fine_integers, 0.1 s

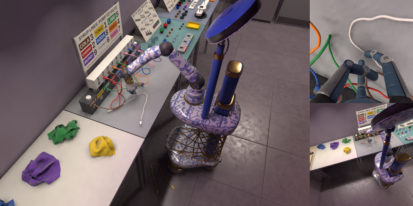R 505 128 897, -7 -25 -97, 25 93 -26, 26, tips 0 28 102, 15 9 146, -15 9 147. Base. Camera -143 1226 2169, 27 -62 -74, -92 -39 -1
50483,12807,89742,-4037,-30504,4041,2597,0,2830,10248,1488,853,14650,-1523,860,14662,0,0,0

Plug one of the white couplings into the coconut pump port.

50545,12686,89116,-4040,-30531,4004,2613,0,2873,10288,1481,857,14654,-1515,865,14665,18,0,-1
